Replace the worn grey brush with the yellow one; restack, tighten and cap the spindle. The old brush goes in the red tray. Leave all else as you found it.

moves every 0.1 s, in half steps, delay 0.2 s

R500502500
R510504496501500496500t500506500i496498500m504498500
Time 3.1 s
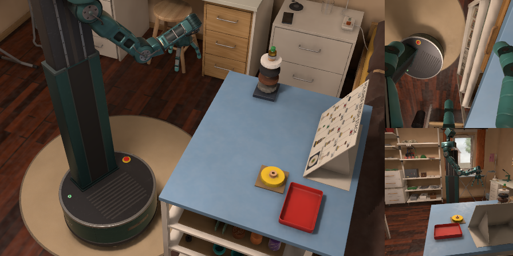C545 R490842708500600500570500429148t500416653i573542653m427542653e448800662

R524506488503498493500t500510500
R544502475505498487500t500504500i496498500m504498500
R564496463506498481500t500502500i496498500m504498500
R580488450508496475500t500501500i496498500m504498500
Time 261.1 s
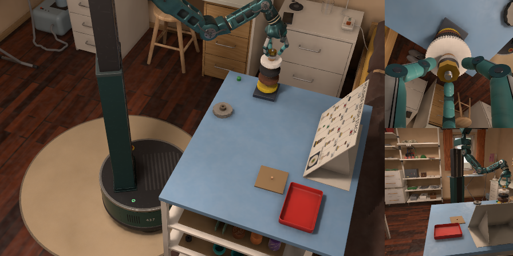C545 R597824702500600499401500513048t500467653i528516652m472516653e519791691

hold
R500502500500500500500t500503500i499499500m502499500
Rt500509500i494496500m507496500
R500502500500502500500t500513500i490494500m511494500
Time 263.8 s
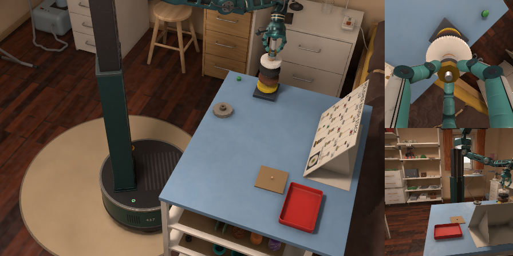C545 R597824702500600500518500598031t500477653i520512652m479512653e536761701

Rt500510496i490494495m511492495
Rt500502499i498499499m503498499
R502500500500490500500t500499500i501500500m499500500
R502500500500464500500t500499500i501501500m499501500
R502502500500442500500t500498500i501501500m498501500
R500504498500430500500t500498500i501501500m497502500
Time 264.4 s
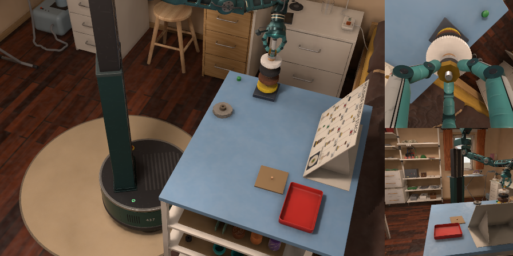C545 R597824702500600500511500599034t500475653i522513653m478513653e534766700

R500504500500414500500t500493499i505503499m494503499
R500504500500398500500t500493499i506503500m495503500
R500504500500390500500t500495499i504502500
R498502498500390500500m498501500
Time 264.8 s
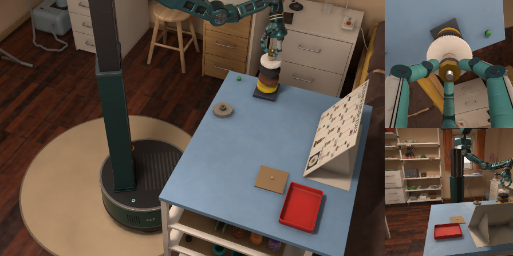C545 R597824702500600500454500589042t500470653i525515652m475515652e526782698

R498502498500390500500
R500502498500396498500
R502502498500436498500
hold
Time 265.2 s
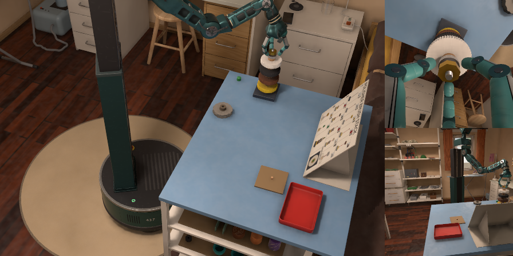C545 R597824702499600500404499526048t500467652i528516653m472516652e519791691

R500502500500498500500
hold
Rt500502500i497498500m502499500
Rt500508500i492496500m507496500
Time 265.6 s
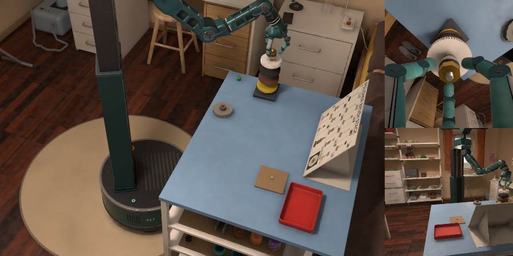C545 R597824701500600500400500508049t500467652i528516653m472516652e519791690

R500504500t500511500i489494500m510494500
R500504500500502500500t500511500i490494500m510494500
R500502502500510500500t500504500i499500500m501499500
R500504502500548502500t500502499i494497497m505497498
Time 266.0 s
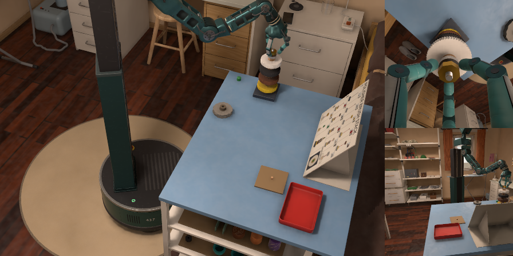C545 R597824701500600500400500508036t500474652i522513653m477513653e519792690

R500504502500588502500t500509495i485491492m514492493
R502504500500606500500t500517492i477487487m522487488
R502502500500610498500t500519491i476486486m524486486
R502500500498610500500m523487487
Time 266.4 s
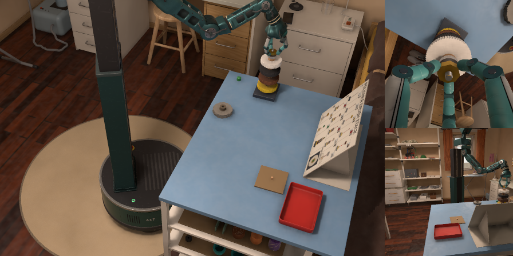C545 R597824702499600500409499542032t500476652i521512653m478512653e520789694

R504500500498608500500
R504500500498592500500i477487487
R502500500500576500500
R504500500500568500500
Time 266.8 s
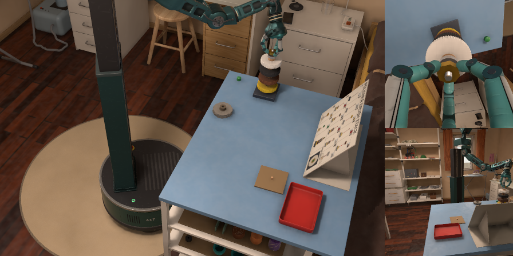C545 R597825702500600500477500597030t500477652i520511652m480512652e531773700

R502500498500546500500
R502500498500520500500
hold
hold
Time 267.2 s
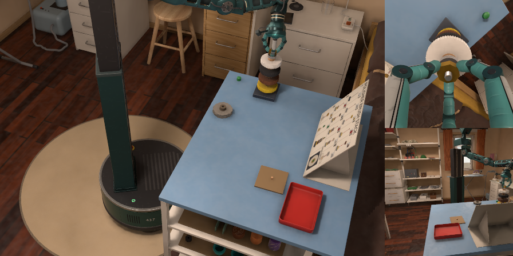C545 R597825702500600499516500599030t500477652i520511652m480512652e536762701

Rt500517492i480487489m520488489
R502500498502494500500t500508497i490494496m509494496
R502500498502470500500t500499500i500500501m500500501
R502500498500444500500t500499500i501500500m499500500
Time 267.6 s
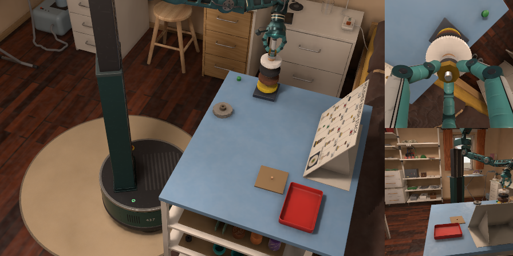C545 R597825702500600500517500598030t500477652i520512652m480512652e536762701

R502502498498430500500t500498500i501501500m499501500
R500504500500416500500t500498500i501500499m498501499
R500504500500400500500t500496500i502501499m497502500
R500504500500392498500t500493500i506503499m494503500
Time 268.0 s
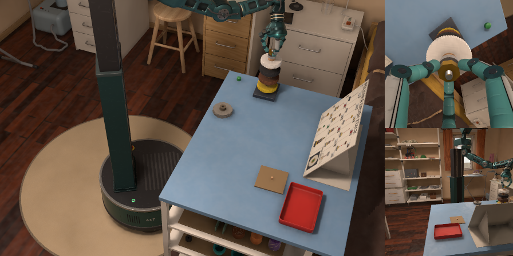C545 R597824702499600500475500597035t500474652i523513653m478513653e529777699

R500504500500390500500t500495500i505503500
R498504498500390500500
R500502498500392498500
R500502498500426498500
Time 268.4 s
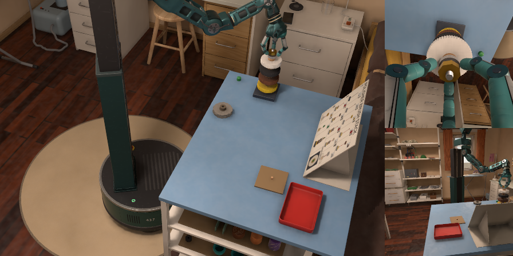C545 R597824702499600500418499557046t500468652i527515652m474515653e522787695

hold
R500504500502496500500
hold
hold
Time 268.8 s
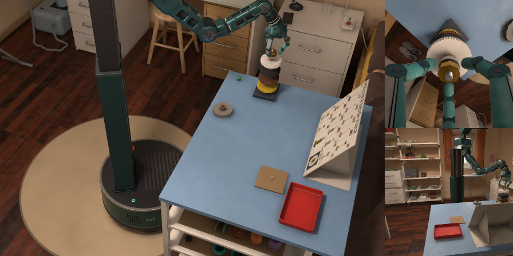C545 R597824701500600499400500508048t500468652i528516653m472516653e519792691

hold
hold
hold
hold
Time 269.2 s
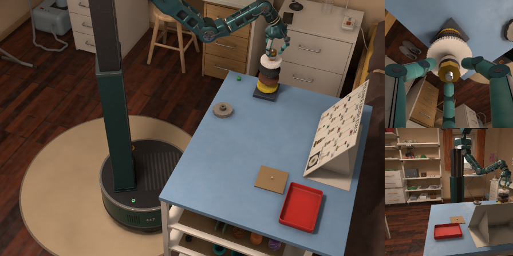C545 R597824701500600500400500508048t500468652i528516653m472516653e519792690

hold
R498502500t500504500i496497500m504498500
Rt500510500i491495500m509495500
R498502500500502502500t500512500i489494500m511494500
R500502500500510502500t500502499i497498499m503498499
R500504500500546500500t500506497i491495495m509495495
